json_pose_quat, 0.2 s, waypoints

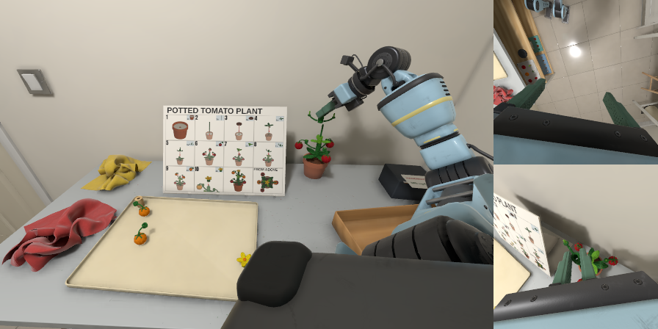R 284 -756 255, 64 -22 -73, -33 -94 0, 17. L 412 339 411, 0 0 -100, 0 100 0, 110. Base. Head -60 32. Camera 176 -78 459, 42 -74 -53, -87 -50 0
{"right": {"position": [0.284, -0.756, 0.255], "rotation": [0.060, 0.917, -0.157, 0.361], "gripper": 0.017}, "left": {"position": [0.412, 0.339, 0.411], "rotation": [0.001, 0.000, 1.000, 0.000], "gripper": 0.110}, "base": [0.000, 0.000, 0.000], "head": [-1.048, 0.557]}

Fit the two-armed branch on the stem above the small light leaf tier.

{"right": {"position": [0.278, -0.780, 0.256], "rotation": [0.063, 0.912, -0.152, 0.376], "gripper": 0.012}}
